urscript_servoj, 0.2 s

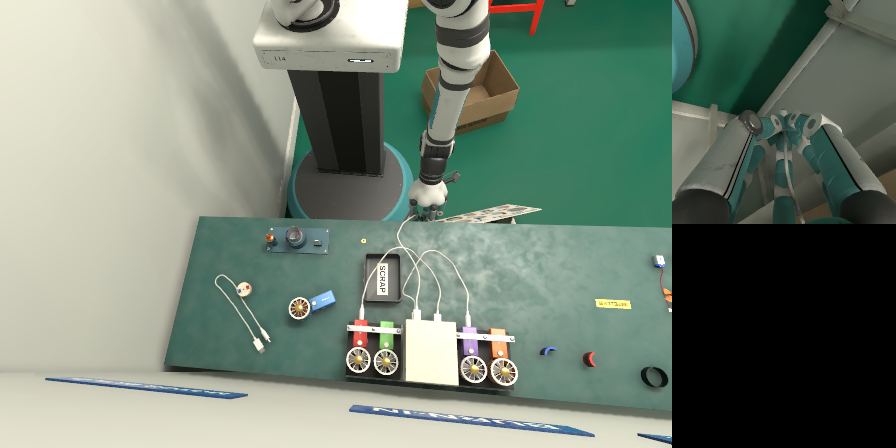R joints -59 69 113 -122 26 -165, 357 318 707, 43 -1 -90, 88 -22 42, 1, tips 0 -10 146, 9 -3 147, 5 6 147, -4 6 146, -8 -3 147. Torso joints 783. Base. Camera 775 255 1681, -36 -18 -92, -16 98 -13
servoj([-1.0377, 1.2044, 1.9669, -2.1298, 0.4608, -2.8837])
rq_move(254)
set_thumb([0.000, -0.010, 0.146])
set_index([0.009, -0.003, 0.147])
set_middle([0.005, 0.006, 0.147])
set_ring([-0.004, 0.006, 0.146])
set_little([-0.008, -0.003, 0.147])
set_torso([0.783])
set_base([0.000, 0.000, 0.0000])

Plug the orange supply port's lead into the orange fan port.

servoj([-1.0499, 1.0653, 2.0688, -2.0284, 0.4386, -2.8999])
rq_move(255)
set_thumb([0.000, -0.002, 0.142])
set_index([-0.004, 0.001, 0.139])
set_middle([-0.003, -0.005, 0.139])
set_ring([0.003, -0.004, 0.138])
set_little([0.006, 0.002, 0.139])
set_base([0.000, 0.000, -0.0001])
